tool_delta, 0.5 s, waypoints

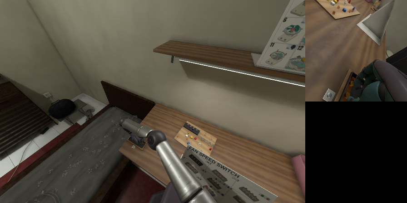R -110 850 410, 0 100 0, 86 0 -51, 16, tips 15 26 124, 15 69 126, 7 43 73, -10 41 64, -22 40 58. Base. Camera 895, 0 69 73, 100 0 0

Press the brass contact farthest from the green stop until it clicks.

R500499511499500500499t500500500i500499499m499500501r500499502l501498502 B500501500
